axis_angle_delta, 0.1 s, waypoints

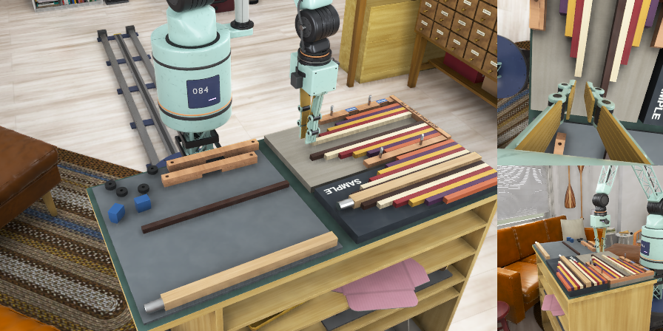R 632 167 78, 0 0 -100, 100 8 0, 20. Camera 1735 -456 927, -74 29 -61, 37 93 0

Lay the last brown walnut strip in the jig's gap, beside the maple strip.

position: 1.0 -2.9 0.0; rotation: -0.82 -0.39 0.43 0.2
